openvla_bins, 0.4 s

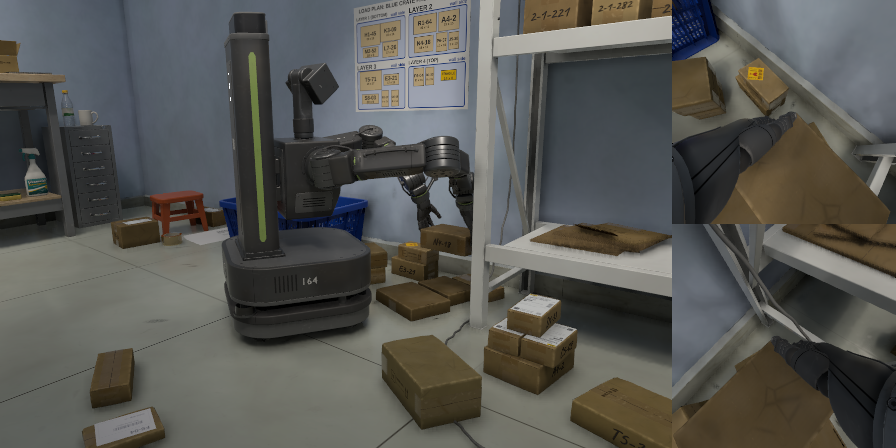R 436 17 1691, -24 50 83, 74 65 -17, 24, tips 57 73 73, 27 106 94, 5 114 100, -17 107 95, -38 90 82. L 373 2 1758, 70 68 -20, 22 -47 -86, 22, tips 58 -74 73, 26 -106 94, 5 -112 100, -17 -106 96, -38 -90 82. Base. Camera 673, -3 -97 -22

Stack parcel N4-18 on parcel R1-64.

84 126 113 127 74 116 28 128 128 128 128 127 128 128 128 128 128 128 128 128 128 128 74 130 98 127 75 115 65 128 128 128 128 128 128 127 127 128 128 127 128 128 128 128 128 128 128
